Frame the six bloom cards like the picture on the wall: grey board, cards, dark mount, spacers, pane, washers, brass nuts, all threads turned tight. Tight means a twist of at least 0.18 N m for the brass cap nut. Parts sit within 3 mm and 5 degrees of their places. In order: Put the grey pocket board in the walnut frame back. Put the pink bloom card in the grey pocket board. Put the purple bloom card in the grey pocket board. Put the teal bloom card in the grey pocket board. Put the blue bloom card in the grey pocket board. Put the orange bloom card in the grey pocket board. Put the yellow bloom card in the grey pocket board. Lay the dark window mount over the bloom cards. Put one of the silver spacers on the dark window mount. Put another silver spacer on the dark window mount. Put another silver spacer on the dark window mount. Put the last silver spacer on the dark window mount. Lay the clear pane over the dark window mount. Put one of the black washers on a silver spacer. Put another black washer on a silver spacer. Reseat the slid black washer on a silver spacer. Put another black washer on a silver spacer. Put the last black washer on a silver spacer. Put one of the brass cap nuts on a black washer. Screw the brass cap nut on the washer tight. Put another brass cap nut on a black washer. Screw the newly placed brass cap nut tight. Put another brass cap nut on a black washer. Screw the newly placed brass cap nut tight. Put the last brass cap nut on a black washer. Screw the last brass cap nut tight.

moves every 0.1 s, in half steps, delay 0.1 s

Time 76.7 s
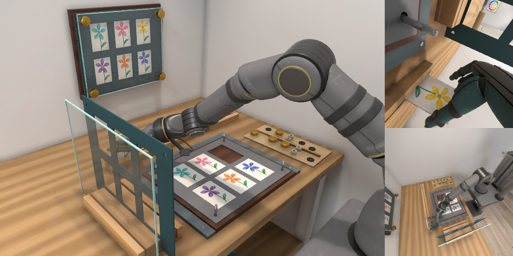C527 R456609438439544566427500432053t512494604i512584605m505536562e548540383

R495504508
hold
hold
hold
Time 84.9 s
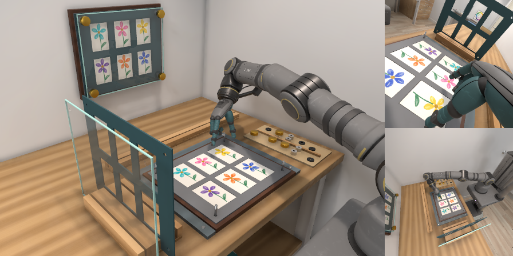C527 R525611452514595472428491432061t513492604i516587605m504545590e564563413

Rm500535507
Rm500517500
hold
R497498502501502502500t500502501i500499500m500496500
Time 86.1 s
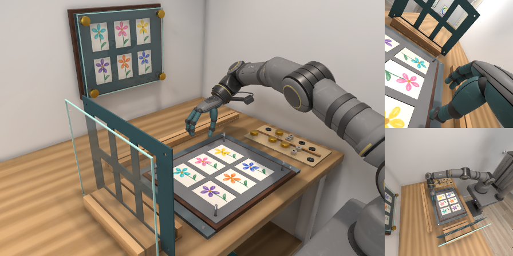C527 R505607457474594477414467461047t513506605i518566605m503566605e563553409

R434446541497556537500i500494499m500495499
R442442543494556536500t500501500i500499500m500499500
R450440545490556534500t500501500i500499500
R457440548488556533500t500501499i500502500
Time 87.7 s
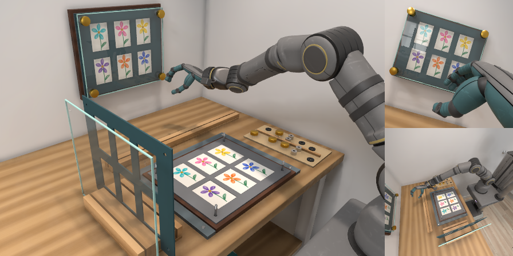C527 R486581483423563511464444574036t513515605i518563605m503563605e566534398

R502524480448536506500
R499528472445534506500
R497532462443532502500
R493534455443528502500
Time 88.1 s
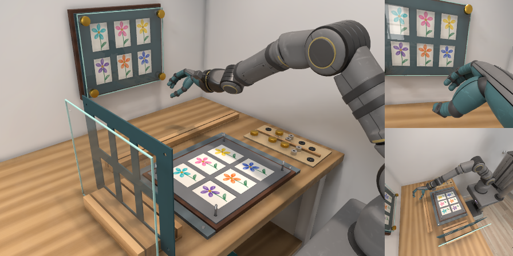C527 R487586480423563508486471595036t513515605i518563605m503563605e567530394

R492532449446524500500
R490532445448520499500
R488528442451518500500
R486526436449516501500
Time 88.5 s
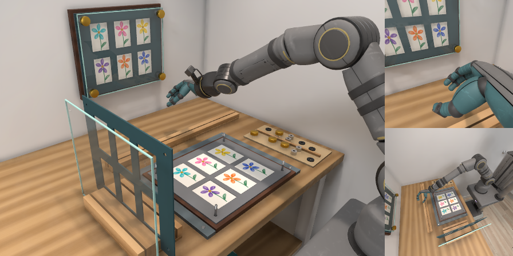C527 R485591472423564500499498600036t513515605i518563605m503563605e571528394

R483526423445514499500
R480528411441512499500
R479526400438510498500
R479524393436508499500
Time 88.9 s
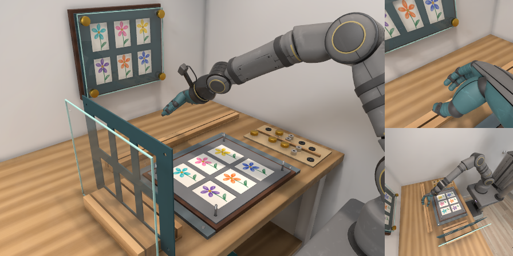C527 R483595460423562488508528596036t513515605i518563605m503563605e576528398

R478518389433506499500
R481514385433504499500
R480510381433500502500
R483506377433498502500e517516524
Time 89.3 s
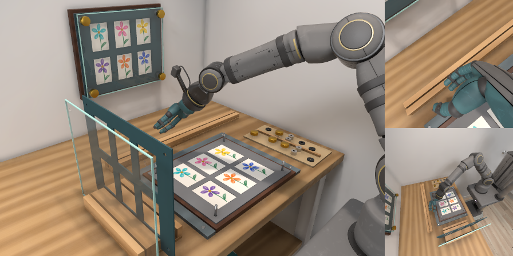C527 R479599439422554468512563576036t513515605i518563605m503563605e580530401

R487500376434496503500e520520528
R490496377434494503500e522522529
R494490377435492505500e523526530
R498486379436490507500
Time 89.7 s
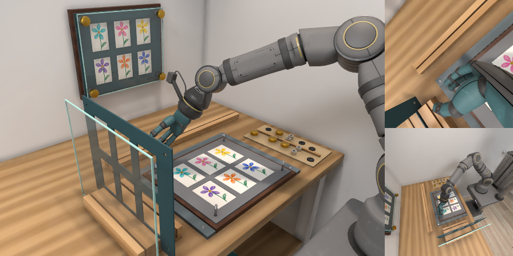C527 R477599418422537449510587548036t513515605i518563605m503563605e583533405

R504482380434488508500
R506480384438488510500
R496482394447488509500
R485486408460490508500
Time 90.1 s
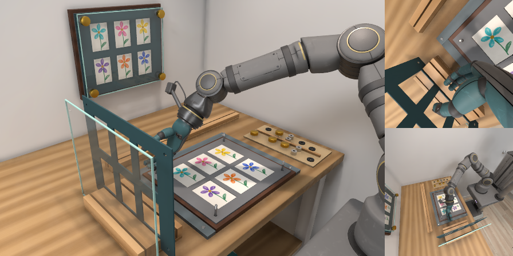C527 R477595398425514436505599515036t513515605i518563605m503563605e586538410

R478492434
R475496456
R484498477
R492500491498500501500
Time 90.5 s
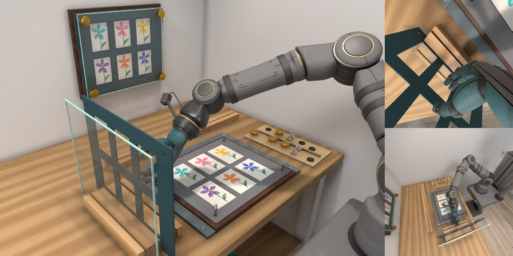C527 R475593388427503432502600503036t513515605i518563605m503563605e584540411

hold
hold
hold
R492500495
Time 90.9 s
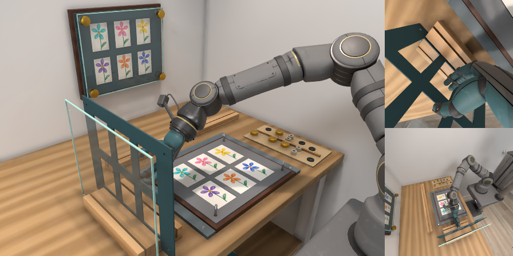C527 R473593387427502432501600502036t513515605i518563605m503563605e583541411

R484500486
R478502480498500501500
R477502479
hold
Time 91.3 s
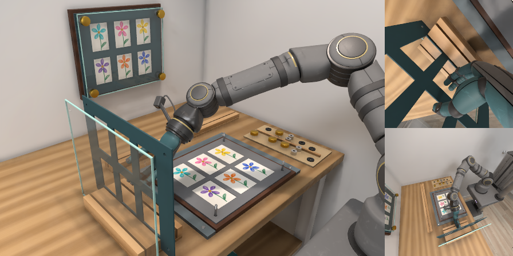C527 R471594384427502432501600501036t513515605i518563605m503563605e581541411

R492500491
hold
R500498500
hold
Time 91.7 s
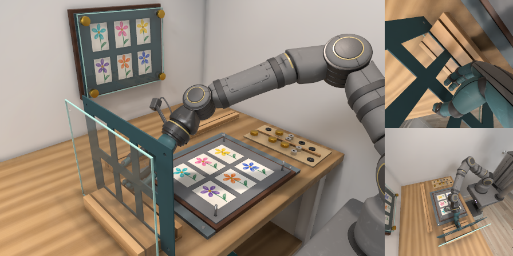C527 R469594383427501432501600501036t513515605i518563605m503563605e580541411

hold
hold
hold
R501500502
hold
hold
R502500503
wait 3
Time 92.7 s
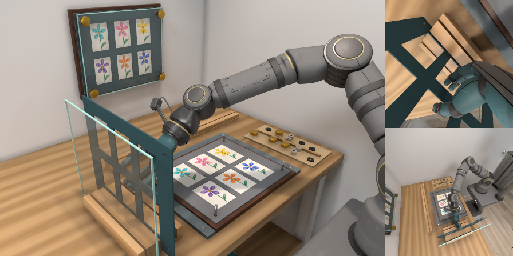C527 R470594383427501432501600501036t513515605i518563605m503563605e580541411

hold
Rt500505500i500495500m500495500
R501498502
Rt500505500i500495500m500495500
Rt500505500i500495500m500495500
Rt500505500i500495500m500495500
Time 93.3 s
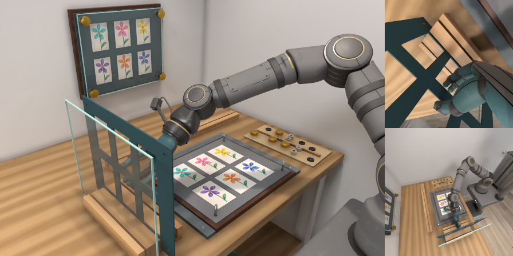C527 R470594383427501432501600501026t513520605i518558605m503558605e580541411

Rt500505500i500495500m500495500
Rt500502500i500499500m500499500
Rt500505499i500497499m500498499
Rt501510497i500494498m500497498
Rt501514495i499491497m500495497
Rt500506498i500496499m500498499
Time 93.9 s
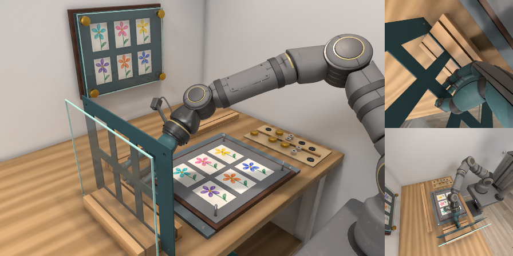C527 R470594383427501432501600501019t513523605i518555605m503555605e580541411

Rt500499501i500501501m500500501
Rt500498501i500502501m500501501
Rt500497500i500502500m500502500
Rt500497500i500502500m500503500
Rt500497500i500503500m500503500
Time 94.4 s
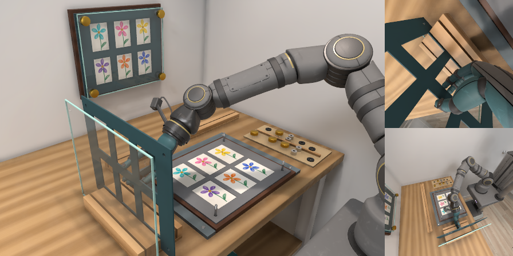C527 R470594383427501432501600501022t513521605i518557606m503557606e580541411

Rt500494500i500507500m500507500
hold
hold
Rt500499500
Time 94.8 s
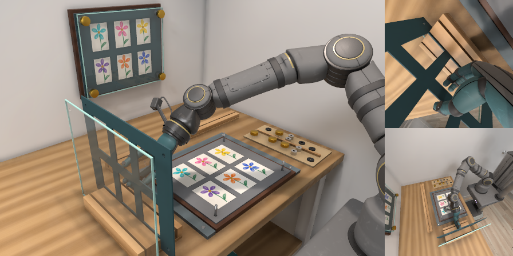C527 R470594383427501432501600501035t512516605i518563606m503563606e580541411

hold
Rm500499500
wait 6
R500500500502500499500
R499498498
Re498502501
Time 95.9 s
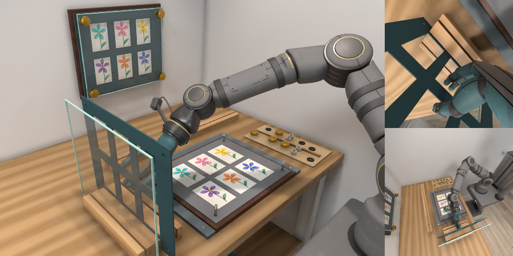C527 R470594383427502432501600502036t512515605i518564606m503563606e580541410

R499498498501500497500
hold
hold
R501500502
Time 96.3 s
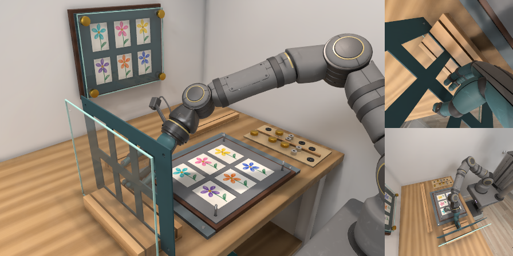C527 R469594383427503432503600502036t512515605i518564606m503563606e579541410

hold
Rt500506500i500494500m500494500
hold
Rt500506500i500493500m500494500
Rt500506500i500493500m500494500
R500498500501500502500t500505500i500493500m500494500
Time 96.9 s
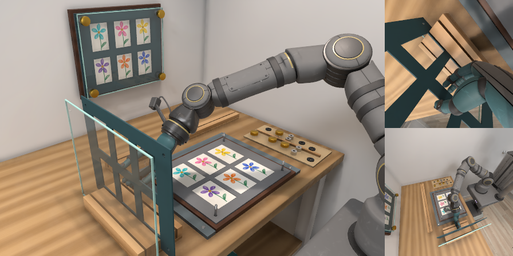C527 R469594383427503432503600502023t513521605i518557606m503557606e579541410

Rt500500499i500493499m500494499
Rt500504499i500496499m500498499
R500498500t501510497i499494498m501497498
Rt502516496i499492497m501497498
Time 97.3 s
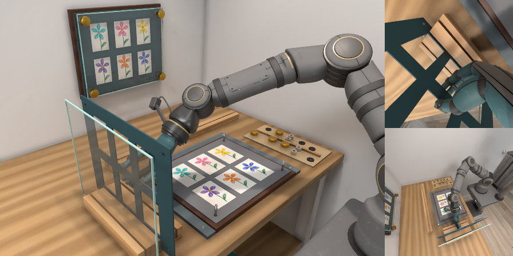C527 R469594383427503432502600502020t512521605i518553606m503554606e580541410

Rt501516496m500496498
R501494502i500490497m500495498
R501472502
R501444502
R504426502503498501500
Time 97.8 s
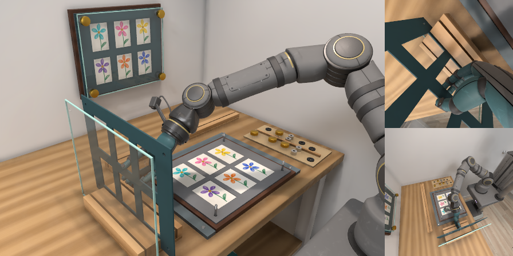C527 R469592383427503432502600502018t513523605i518554606m503554605e580540409

R506420506506498501500
R518432517521492504500
R529446532536486506500
R541462543548480506500e533462473
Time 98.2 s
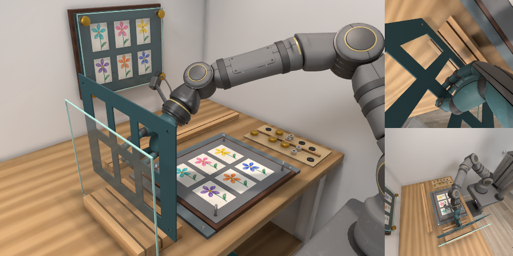C527 R470581384428505431501600506018t513523605i518554606m503554605e582535406

R546472547554476504500e534466475
R549480549556474503500
R551486548556472503500
R550492547557472500500
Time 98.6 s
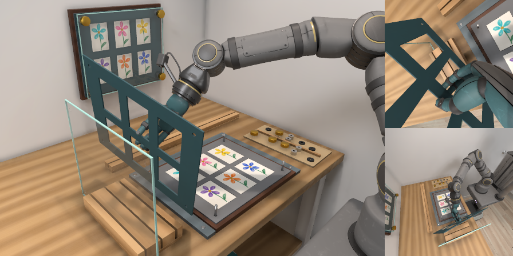C527 R477577391436524427496594534018t512523605i518554606m503554605e587529402

R549496545556470499500
R549502545555468497500
R551510544553466495500
R550514542553466495500
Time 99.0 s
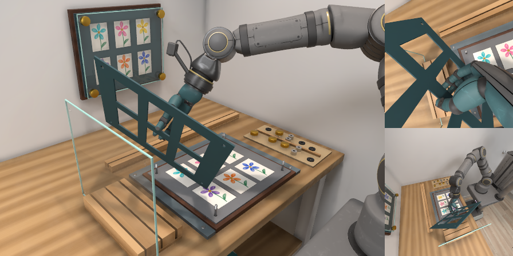C527 R487577399450549429486577563018t512523605i518554606m503554605e592523396

R550518542552464494500
R551524541551464492500e524488483
R551528541550464493500
R553532540550462493500
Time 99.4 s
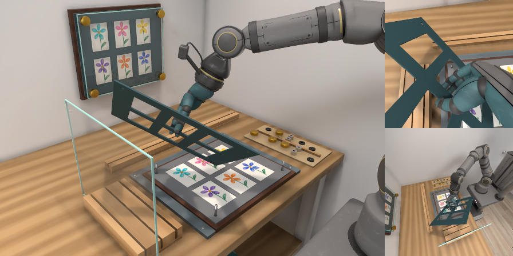C527 R494580406463568437476559577018t512523605i518554606m503554605e595521394

R553536540551462492500t503514496
R554540542550462490500
R554542542549462488500
R556544541549462488500
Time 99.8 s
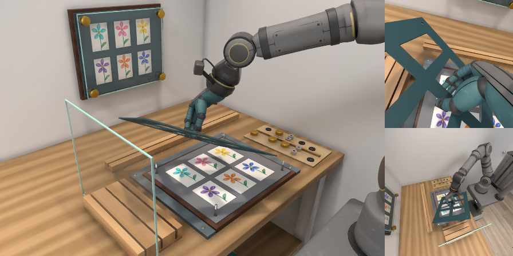C527 R504588414480587455458534584018t513523605i518554606m503554605e600519389

R557546543549464488500
R558548541549464488500
R557552543549464488500
R553554540547468488500
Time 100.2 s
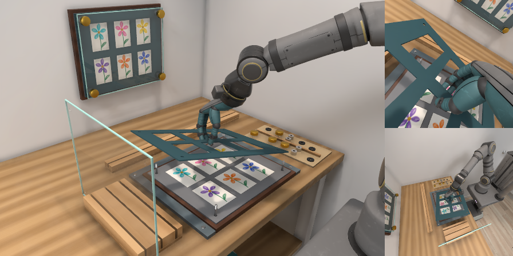C527 R513594420491596475445516582018t514523605i518554606m503554605e601517385

R545558535540474489500e475484464
R531560523526484493500
R517560513t500515496
R508544505503496498500
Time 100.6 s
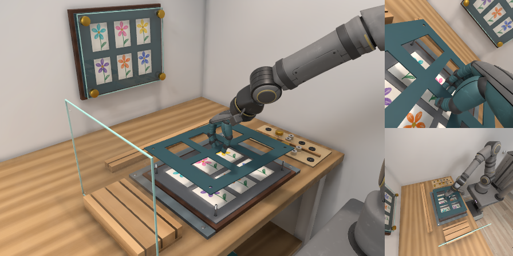C527 R521605427499600499432501574018t514523605i518554606m503554605e597514379

hold
hold
hold
hold
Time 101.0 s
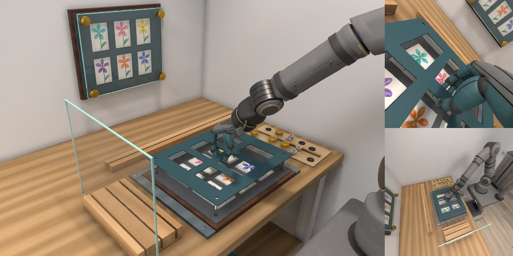C527 R521610427500600499431501573018t513523605i518554606m503554605e595514380

R501510502501502502500
R501518502499502503500
R500522500
R502522499
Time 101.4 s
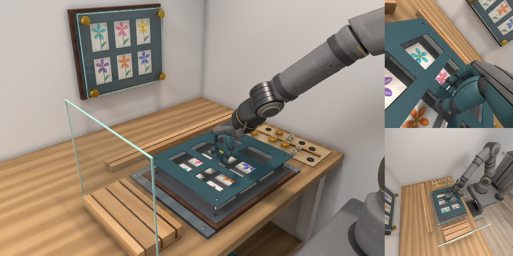C527 R522611428499600499432500573018t513523605i518553606m503554605e594515381

R502520499
R500518500
hold
hold
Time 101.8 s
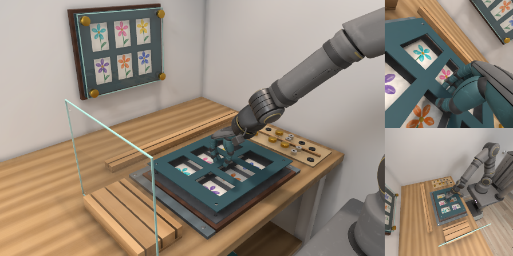C527 R522615427499600499432500573018t513523605i518553606m503554605e592515382

hold
hold
hold
R501508502
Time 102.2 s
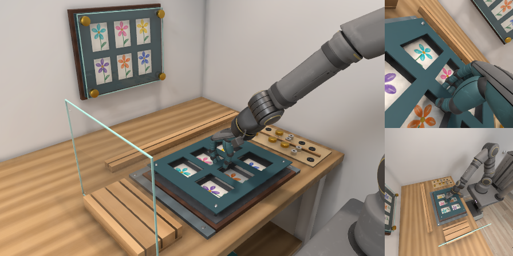C527 R522615427499600499432500573018t513523605i518553606m503554605e592515382

R501516502
R501522502499500503500
R501524502
hold
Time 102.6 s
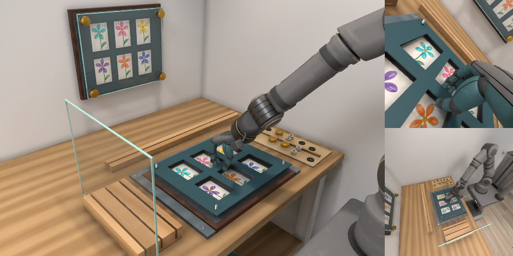C527 R522618427498600499432500573018t513523605i518553606m503554605e591516384

R500510500
hold
R500500500
hold
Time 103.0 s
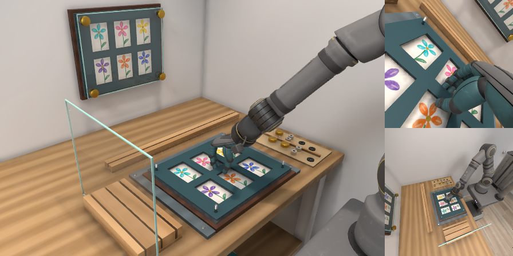C527 R522619427498600499432499573018t513523605i518553606m503554605e591517385

hold
Rt501507498i499495498m500498499
Rt499500500i500499500m500499500
Rt500499500i500501500m500501500
Rt500499500i500502500m500502500
Rt500499500i500502500m500503500
